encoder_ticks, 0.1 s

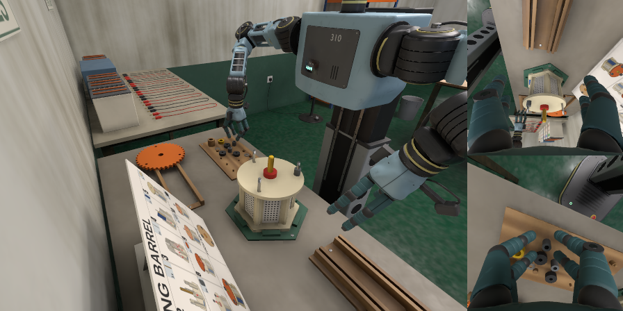R joints 56 87 -97 137 -124 64 119, 266 -291 52, 1 0 -100, -49 87 0, 26, tips 19 -21 131, 19 21 131, -19 22 131, -19 -21 131. L joints 84 119 -94 137 -73 68 28, 283 335 207, 12 -41 -91, 96 28 0, 112, tips 19 66 131, 19 -66 131, -19 -66 131, -19 66 131. Torso joints 736. Base. Camera 648 552 538, -34 -77 -54, -91 41 -1
2681,3037,942,3611,632,2780,3406,26,19,-21,131,19,21,131,-19,22,131,-19,-21,131,3002,3407,979,3607,1220,2824,2371,112,19,66,131,19,-66,131,-19,-66,131,-19,66,131,736,0,0,2048

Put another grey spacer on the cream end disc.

2656,3009,924,3582,594,2756,3432,26,19,-21,131,19,21,131,-19,22,131,-19,-22,131,3002,3406,979,3607,1220,2824,2371,112,18,66,131,19,-65,130,-19,-66,131,-19,65,131,736,0,0,2048
